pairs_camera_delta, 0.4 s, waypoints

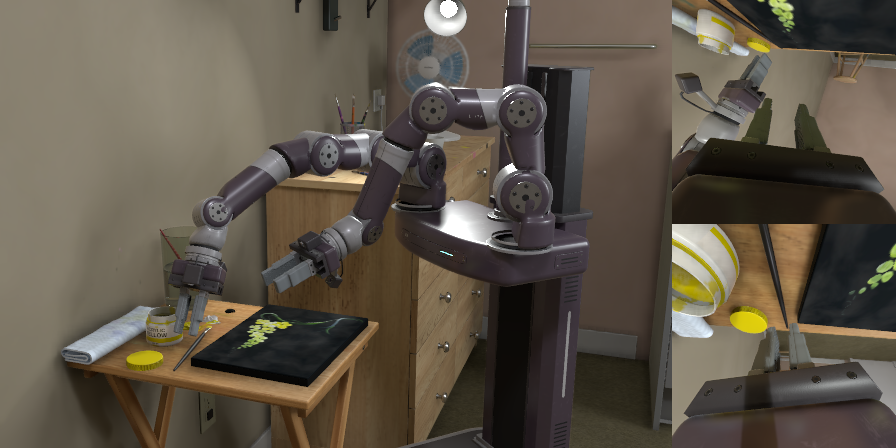R -280 195 1433, -18 96 -21, 98 16 -10, 17. L -116 107 1451, -77 46 -44, 59 26 -77, 34. Camera 1278, 0 -97 -24

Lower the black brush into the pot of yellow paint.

R: position x=-4 y=+46 z=+2 | L: position x=+0 y=+0 z=+0
